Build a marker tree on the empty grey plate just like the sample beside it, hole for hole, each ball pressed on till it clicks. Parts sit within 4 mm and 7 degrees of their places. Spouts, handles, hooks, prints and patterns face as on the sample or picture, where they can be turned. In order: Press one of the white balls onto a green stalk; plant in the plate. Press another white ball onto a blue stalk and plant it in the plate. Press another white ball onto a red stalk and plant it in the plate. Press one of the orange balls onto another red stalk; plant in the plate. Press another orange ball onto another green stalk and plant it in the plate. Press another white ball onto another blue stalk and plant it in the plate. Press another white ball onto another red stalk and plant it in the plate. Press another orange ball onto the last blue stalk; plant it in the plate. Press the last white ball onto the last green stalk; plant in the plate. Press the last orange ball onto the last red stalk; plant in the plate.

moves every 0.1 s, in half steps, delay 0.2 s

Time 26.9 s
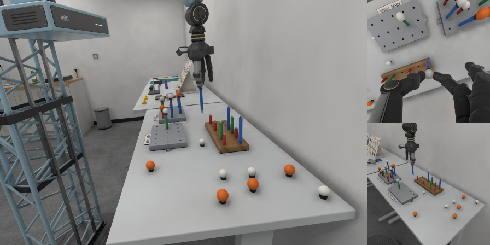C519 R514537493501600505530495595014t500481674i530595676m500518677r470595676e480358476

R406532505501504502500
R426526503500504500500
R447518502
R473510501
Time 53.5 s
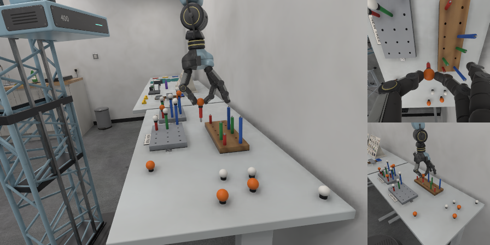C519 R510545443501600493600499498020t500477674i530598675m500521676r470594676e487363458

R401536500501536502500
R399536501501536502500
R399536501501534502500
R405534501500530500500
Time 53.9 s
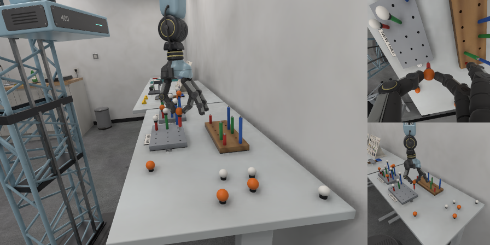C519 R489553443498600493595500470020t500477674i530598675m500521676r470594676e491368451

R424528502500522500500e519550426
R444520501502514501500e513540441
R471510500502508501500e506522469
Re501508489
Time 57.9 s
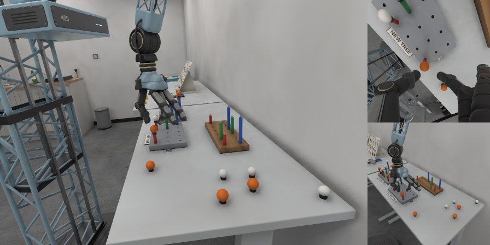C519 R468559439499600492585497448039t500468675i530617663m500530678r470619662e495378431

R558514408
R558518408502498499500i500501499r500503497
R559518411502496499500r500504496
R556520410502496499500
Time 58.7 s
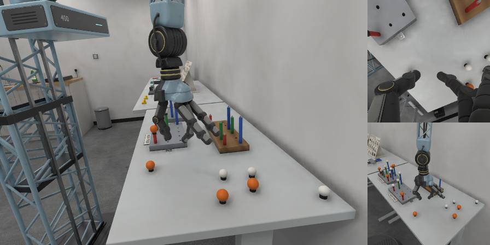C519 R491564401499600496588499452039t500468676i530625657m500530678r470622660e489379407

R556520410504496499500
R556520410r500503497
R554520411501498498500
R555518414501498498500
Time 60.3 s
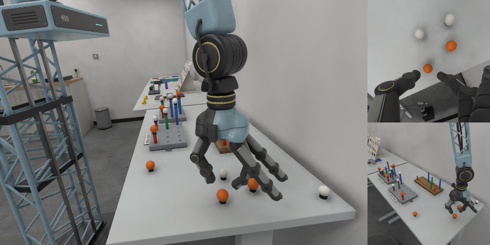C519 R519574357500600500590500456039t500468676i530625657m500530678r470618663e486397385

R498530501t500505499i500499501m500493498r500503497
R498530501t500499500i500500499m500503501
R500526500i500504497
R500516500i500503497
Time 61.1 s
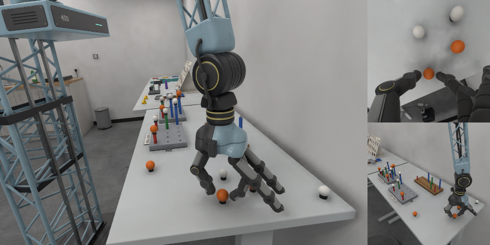C519 R518582357500600500590500456035t500470675i530624657m500528678r470624657e487404383

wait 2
Rt500502500m500497500
R499502498t500504500m500495500
hold
Rt500504500m500495500
Rt500504500m500495500
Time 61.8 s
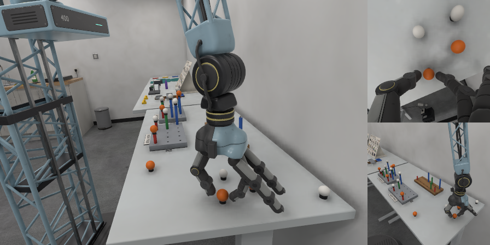C519 R518583357500600500590500456032t500471675i530625657m500526678r470624657e487405383

R499496502m500495500
R501482510500498500500t500505499i500499501m500490497
R504468522500496500500t500518493i500494505m500471487r500494505
R507458548500492500500t500530486i500493506m500456474r500493506
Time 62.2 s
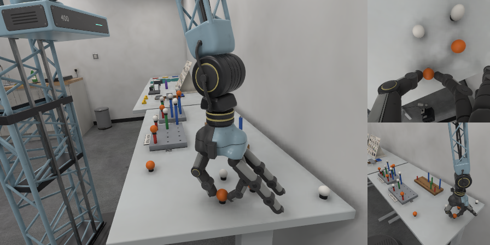C519 R518582357500600500590500456024t500474676i530625657m500522678r470624657e487404383

R511454572500488500500t500534483i500493506m500452469r500492506
R513454588501484502500t500535482i500492506m500450468r500492506
R515456593501484502500t500537481i500492506m500448465r500492506
R516460595500484500500t500537480i500492506m500447463r500492505
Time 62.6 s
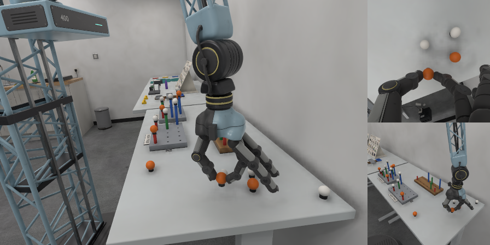C519 R519574367501600500592499462020t500476675i530619662m500519677r470618662e488396389

R516462595500482500500i500492505r500492505
R514462596501482502500i500492505m500446463r500492505
R514462596501482502500i500493504r500492505e511464578
R516462595500480500500i500493504r500492505e506462577
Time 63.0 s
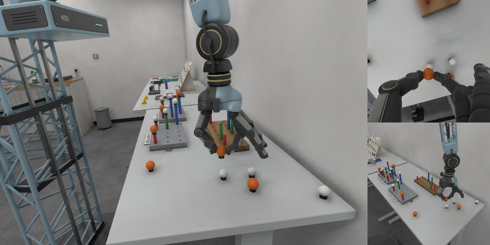C519 R522566387501600500596499474019t500477674i530610669m500519677r470608669e491386404

R516462595502480499500i500494503r500492504e502462576
R514462596502482501500e500466575
R516464597501482502500i500496502r500496502e498468575
R515468600500482500500
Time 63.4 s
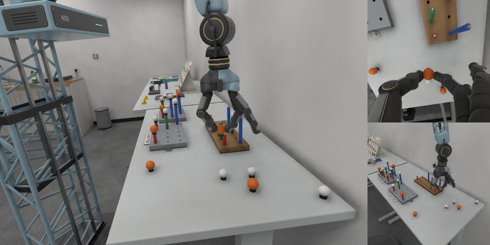C519 R526557407501600500599499488019t500477674i530601674m500519677r470600674e493378420

R514474598500484500500i500496501r500498501
R514490589500486500500
R513506579500488500500
R508524554501492502500
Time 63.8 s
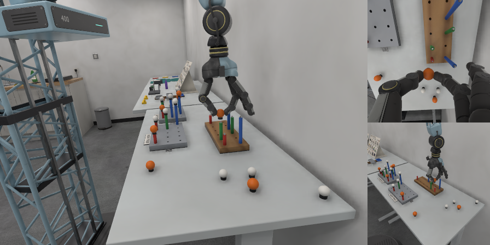C519 R529551428500600500600500500019t500477674i530597676m500519677r470596676e492372436

R505530528500494500500
R502522508
hold
R500500500502500499500
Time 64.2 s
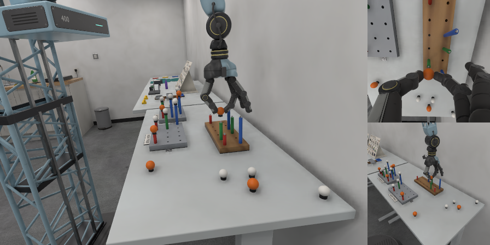C519 R531554440500600499600500507019t500477674i530595676m500519677r470595676e495375446

hold
R499500498
hold
hold
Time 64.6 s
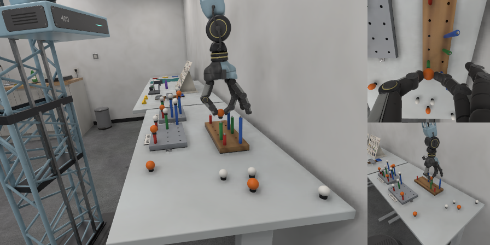C519 R531555441500600500600500508019t500477674i530595676m500519677r470595676e495376445

R499506498
R501512496
R501514498
R500512500
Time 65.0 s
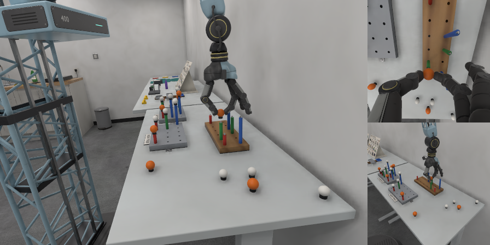C519 R531556440500600500600500508019t500477674i530595676m500519677r470595676e495376445

R498512501
R500510500
R502506499
R500502500
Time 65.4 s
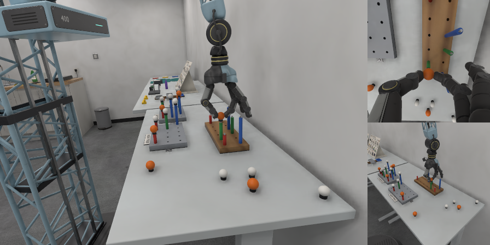C519 R531559440500600500600500508019t500477674i530595676m500519677r470595676e496379444

hold
hold
R500504500
R500510500
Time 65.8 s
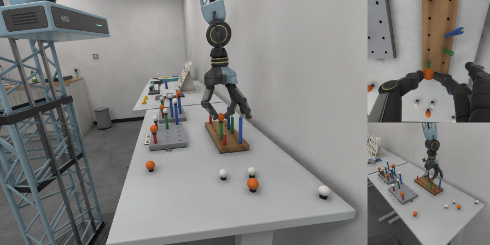C519 R531560440500600500600500508019t500477674i530595676m500519677r470595676e497380444

R500514500
R499518498
R498522499
R498526501
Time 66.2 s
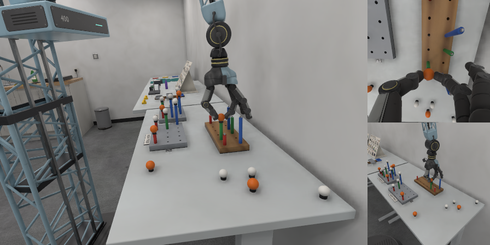C519 R531560440501600500600499508019t500478674i530595676m500520677r470595676e497380444

hold
hold
R498502501
R496480501
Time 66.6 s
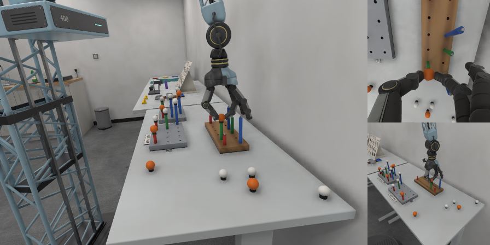C519 R531560440501600500600499508019t500478674i530595676m500520677r470595676e497381444

R491460505
R478446512
R454460529
R434478547499500502500
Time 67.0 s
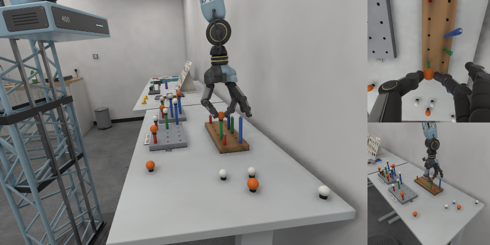C519 R531557440501600500600499508019t500478674i530595676m500520677r470595676e495377444

R419490559
R410492564
R406496565
R408500565
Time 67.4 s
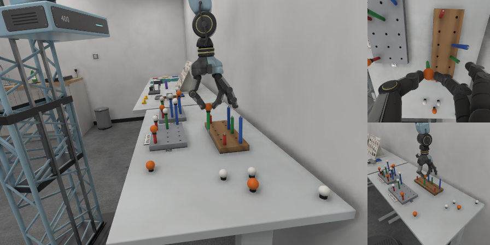C519 R518551449500600500600500507019t500478674i530595676m500520677r470595676e491369451

R412506563
R416508558
R433514543
R456518529
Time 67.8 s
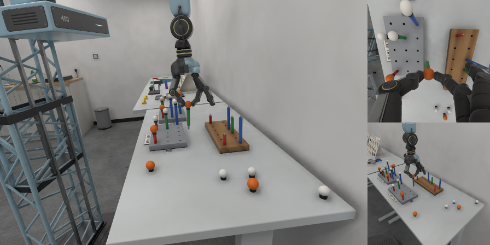C519 R498550463500600500600500507019t500478674i530595676m500520677r470595676e488366462

R479514514
hold
hold
hold
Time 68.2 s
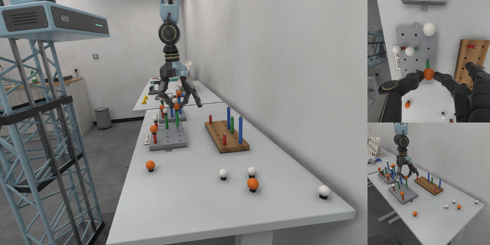C519 R488554470500600500600500507019t500478674i530595676m500520677r470595676e489369468

hold
hold
R498504501503500495500
R498508501504500491500
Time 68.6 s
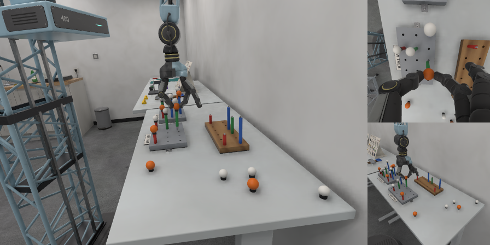C519 R488554470500600500600500507019t500478674i530595676m500520677r470595676e489369468

R498510499502500491500
R500510500
R501510502
R500510500
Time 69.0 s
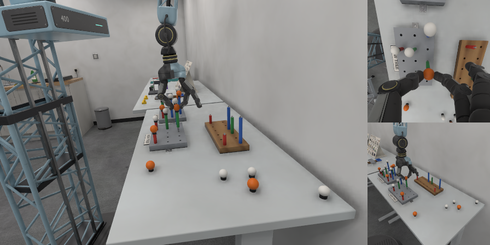C519 R488555470504600501600496507019t500478674i530595676m500520677r470595676e490370465

R499510498
R500510500
R500510500
R500510500
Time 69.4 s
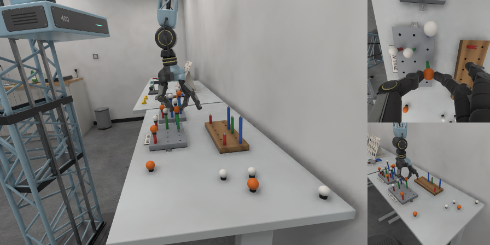C519 R488557470505600501600495507019t500478674i530595676m500520677r470595676e492373465

R500508500
R500508500
R500510500
R500510500
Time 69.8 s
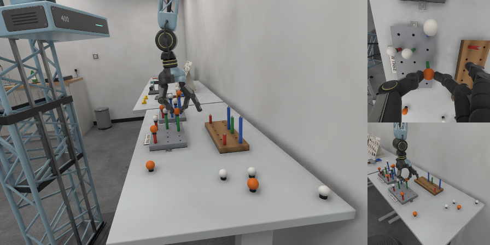C519 R488559470505600501600495507019t500478674i530595676m500520677r470595676e493375465

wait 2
R500502500t500528487m500456475
R500500500t500510496m500483494
Rt500499500m500499500
Rm500500499
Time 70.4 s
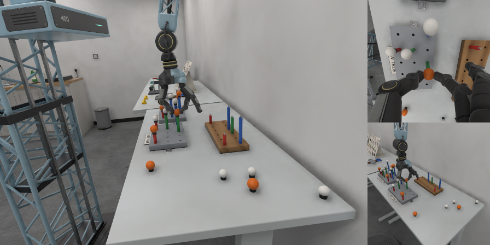C519 R488560470505600501600495507019t500478674i530595676m500520677r470595676e493376465

R500500500m500500499
R500498500t500499500
R499494498t500497500i500502499m500502500r500502499
R498488499t500492500i500511495m500508500r500511494
